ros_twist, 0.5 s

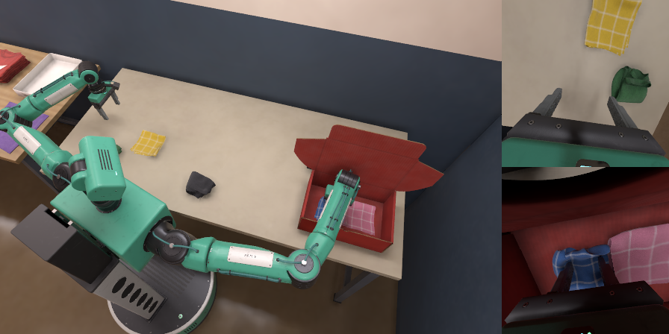R 591 -614 838, 1 0 -100, 27 -96 0, 49. L 419 452 960, 1 -9 -100, -97 -26 1, 90. Base. Camera -82 -613 2019, 46 28 -84, 53 -85 1

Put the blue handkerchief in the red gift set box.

right_twist: {linear: {x: -0.002, y: 0.000, z: 0.064}, angular: {x: 0.00, y: 0.02, z: 0.00}}
right_gripper: {position: 0.060}
left_twist: {linear: {x: 0.001, y: -0.001, z: 0.000}, angular: {x: 0.00, y: 0.00, z: 0.00}}
left_gripper: {position: 0.090}
cmd_vel: {linear: {x: 0.000, y: 0.000}, angular: {z: 0.000}}
